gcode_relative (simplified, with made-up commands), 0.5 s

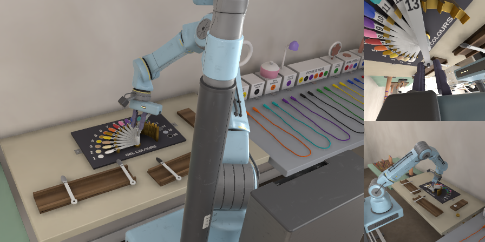R 556 -3 898, -23 30 -93, -79 -61 0, 17. Base. Camera -444 513 1679, 68 -48 -56, -53 -84 8

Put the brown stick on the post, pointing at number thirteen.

G91 G1 X0.3 Y-0.1 Z-14.1 A0.0 B0.0 C0.0 S0.0
